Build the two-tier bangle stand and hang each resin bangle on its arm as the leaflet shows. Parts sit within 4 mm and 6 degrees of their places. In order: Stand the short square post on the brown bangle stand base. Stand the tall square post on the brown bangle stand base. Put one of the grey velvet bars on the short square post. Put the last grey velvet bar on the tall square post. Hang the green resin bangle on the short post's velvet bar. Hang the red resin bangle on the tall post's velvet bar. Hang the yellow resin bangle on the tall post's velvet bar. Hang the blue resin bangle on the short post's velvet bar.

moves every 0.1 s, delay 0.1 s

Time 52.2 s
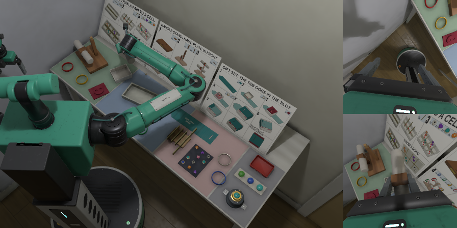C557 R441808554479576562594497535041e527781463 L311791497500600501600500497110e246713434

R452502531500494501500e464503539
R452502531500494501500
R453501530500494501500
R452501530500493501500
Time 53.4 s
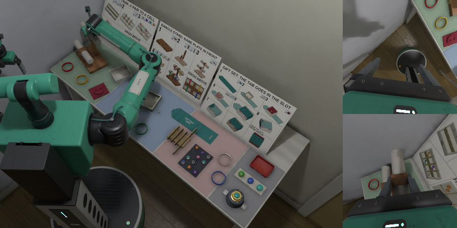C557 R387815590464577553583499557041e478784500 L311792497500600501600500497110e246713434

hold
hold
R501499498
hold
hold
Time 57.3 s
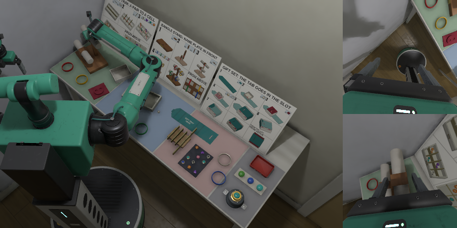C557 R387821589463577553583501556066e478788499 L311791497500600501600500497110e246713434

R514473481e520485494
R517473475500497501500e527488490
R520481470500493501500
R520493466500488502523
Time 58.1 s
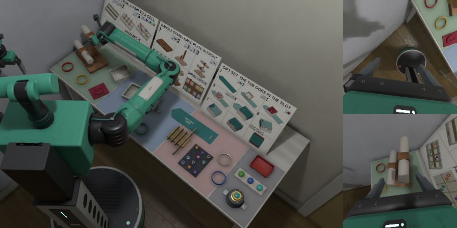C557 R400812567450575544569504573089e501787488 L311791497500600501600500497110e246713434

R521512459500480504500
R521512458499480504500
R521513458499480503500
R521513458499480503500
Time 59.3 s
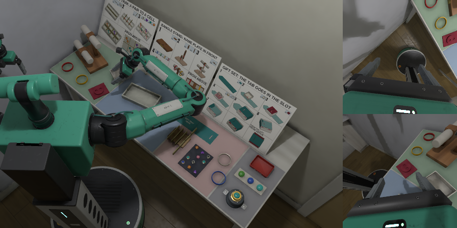C557 R426828517426566488492508599089e530800455 L311791497500600501600500497110e246713434

R524513458499480503500
R524513458499480504500
R524512459499480504500
R525512459500480503500
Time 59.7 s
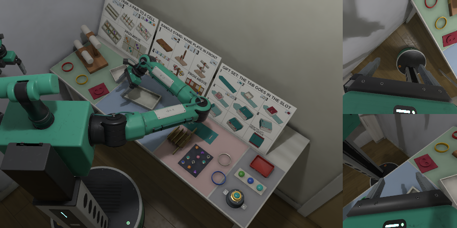C557 R436833499429562468464507593089e534799446 L311791497500600501600500497110e246713434

R525513459500480503500
R525513459499480503500
R525513459499480503500
R526513459500480503500
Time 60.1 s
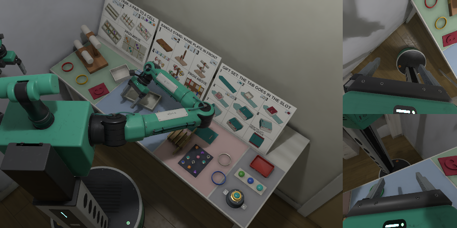C557 R446838483438559449440505580089e538798438 L311791497500600501600500497110e246713434

R526512459500480503500
R525512460499481503500
R524512463499482503500
R520509469500484502500e504494491
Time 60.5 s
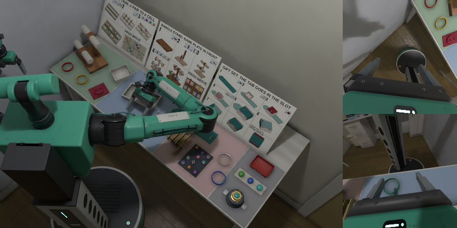C557 R456843466451556433420502560089e540797431 L311791497500600501600500497110e246713434

R514506478500489501500
R507503488500494501500
R503501494
R501500498500499500500
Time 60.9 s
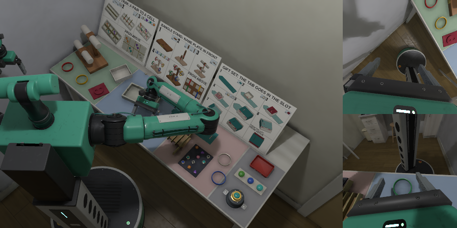C557 R462846456461555426411500546089e542795428 L311791497500600501600500497110e246713434

hold
hold
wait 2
R499500500
R498500500
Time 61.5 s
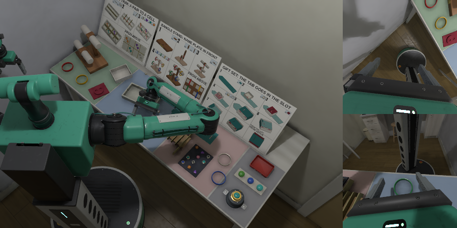C557 R463847456462555426411500546089e542795427 L311791497500600501600500497110e246713434

hold
hold
hold
R500505499
R500512498
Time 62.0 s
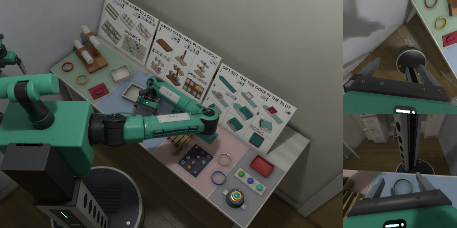C557 R462847456462555426411500546089e541795428 L311791497500600501600500497110e246713434

R499520498501500499500
R499524499
R499524499
R500519499
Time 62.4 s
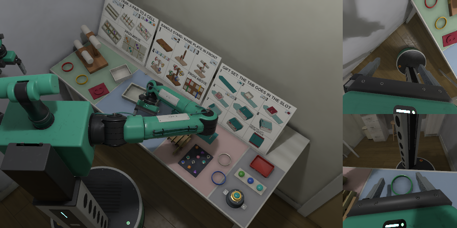C557 R462856456462556426411500546089e541798429 L311791497500600501600500497110e246713434

R499513499
R499508500
hold
R500500499
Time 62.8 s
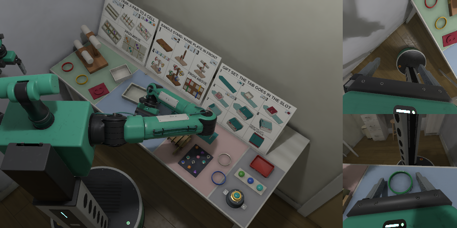C557 R462861456462556426411500546089e540801429 L311791497500600501600500497110e246713434

hold
hold
R500499499500500500460
R500499499500500500460
R500499499500500500460
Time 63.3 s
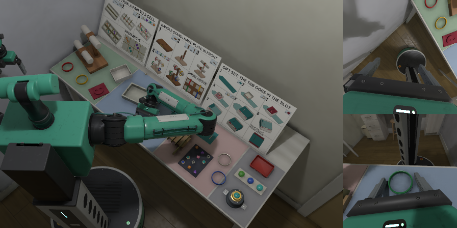C557 R462861456462556426411500546071e540800429 L311791497500600501600500497110e246713434

R500500499500500500490
R500499499500499500490
R500495499501499500490
R499488500502499499500
R497477504506496498500
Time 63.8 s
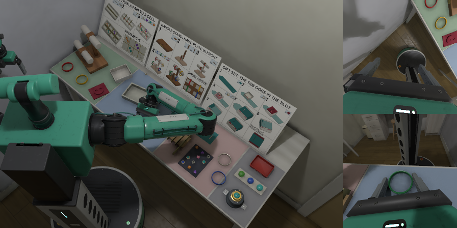C557 R462860456463556426411500545070e540800429 L311791497500600501600500497110e246713434

R494469508510492498500
R487469517513490497500
R479475526514489497500e488505534
R471482534514489497500
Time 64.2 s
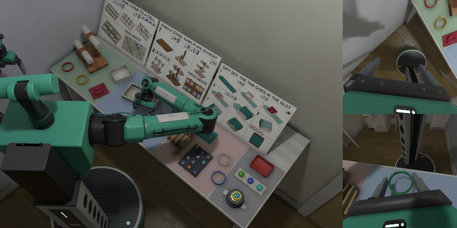C557 R459850460472566431407498536070e539798433 L311791497500600501600500497110e246713434

R467487539515489497500
R464489542516488497500
R464489542516488496500e467499556
R464489542516489496500e467484555
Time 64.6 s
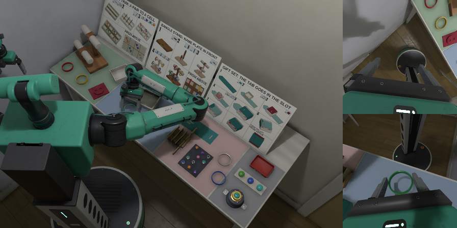C557 R446843476486581443402497520070e529804453 L311791497500600501600500497110e246713434

R465489543516489497500e467476551
R465489543515489497500e466474547
R465489543515489497500e464473543
R464488544516488497500e462468540
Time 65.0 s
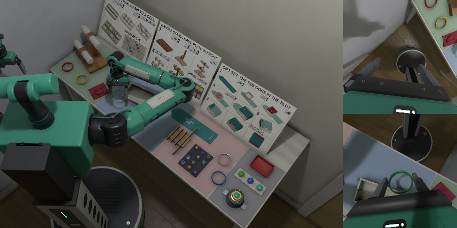C557 R432839494499592460400500503070e515795475 L311791497500600501600500497110e246713434

R465488544516488497500e461472535
R465488544516488497500
R464488544516489497500
R464488544516489497500
